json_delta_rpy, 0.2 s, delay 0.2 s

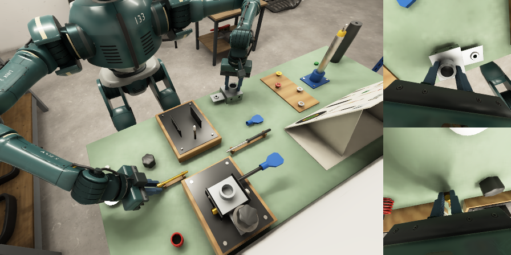R 533 -112 25, 0 58 -82, -100 0 0, 15. L 305 331 51, 0 0 -100, -64 -77 0, 39. Base. Camera 782 -88 606, -55 25 -80, 47 88 -5

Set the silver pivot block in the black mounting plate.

{"right": {"grip": 0.07}, "left": {"position": {"x": 2.3, "y": -7.1, "z": 20.6}, "rotation": {"roll": 0.2, "pitch": -0.1, "yaw": 3.5}, "grip": 0.26}}
